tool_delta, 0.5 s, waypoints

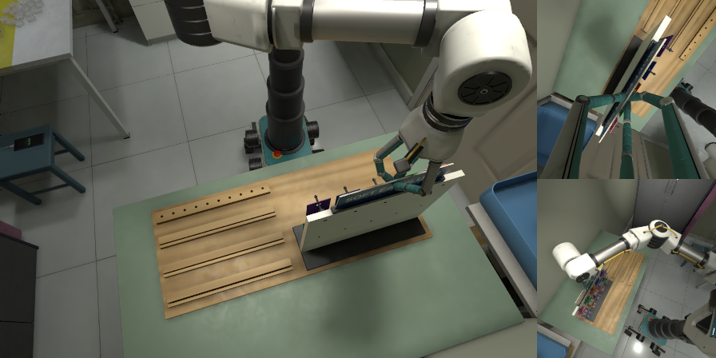R 221 552 264, 0 100 0, -29 0 96, 0, tips 0 -7 199, 4 4 199, -5 4 198. Base. Camera 889, -3 90 44, 100 4 0

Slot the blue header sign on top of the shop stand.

R500501471500500500506t500514495i488487493m511489494 B500500500
